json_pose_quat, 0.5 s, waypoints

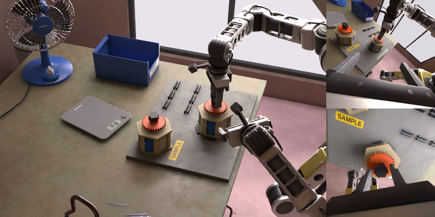R 411 -228 853, 0 0 -100, 9 -100 0, 47. L 407 69 986, -4 -87 -50, -98 -7 21, 110. Base. Camera 774 1216 2006, -10 -77 -63, -99 13 -1
{"right": {"position": [0.411, -0.228, 0.853], "rotation": [0.001, 0.999, 0.045, -0.002], "gripper": 0.047}, "left": {"position": [0.407, 0.069, 0.986], "rotation": [0.403, 0.668, -0.548, 0.300], "gripper": 0.110}, "base": [0.000, 0.000, 0.000]}

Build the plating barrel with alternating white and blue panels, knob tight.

{"right": {"position": [0.411, -0.229, 0.853], "rotation": [0.002, 0.830, 0.558, -0.002]}, "left": {"position": [0.407, 0.069, 0.987]}}
